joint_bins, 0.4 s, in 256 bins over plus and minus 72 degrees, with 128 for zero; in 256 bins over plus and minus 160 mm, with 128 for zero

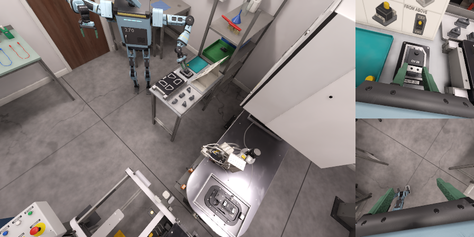R joints 54 109 -21 139 -74 82 41, 279 -394 314, 28 0 -96, -1 -100 0, 110. L joints 34 98 -63 123 17 -55 -70, 343 577 65, 51 47 -72, 68 -73 0, 37. Torso joints 505. Base. Camera 1675 254 1337, -45 14 -88, 5 99 14

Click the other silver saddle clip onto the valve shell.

128 128 128 128 128 128 128 255 127 125 127 126 126 127 129 0 128 128 128 128
